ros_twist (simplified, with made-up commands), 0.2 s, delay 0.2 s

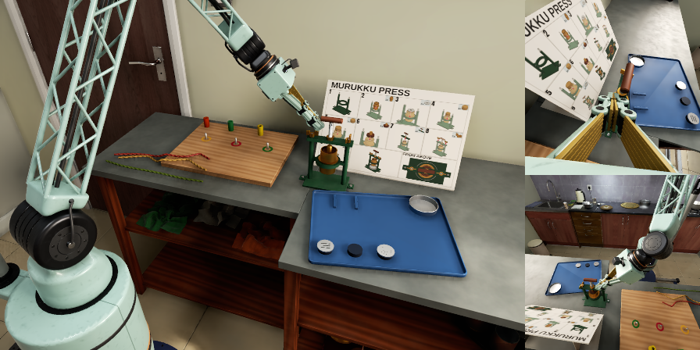R 712 -460 219, 10 -66 -75, -99 -15 0, 0. Base. Camera -412 -680 806, 77 29 -57, 33 -94 -3

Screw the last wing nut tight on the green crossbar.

twist: {linear: {x: -0.067, y: 0.014, z: 0.000}, angular: {x: 0.00, y: 0.00, z: 0.00}}
gripper: {position: 0.000}
cmd_vel: {linear: {x: 0.000, y: 0.000}, angular: {z: 0.00}}
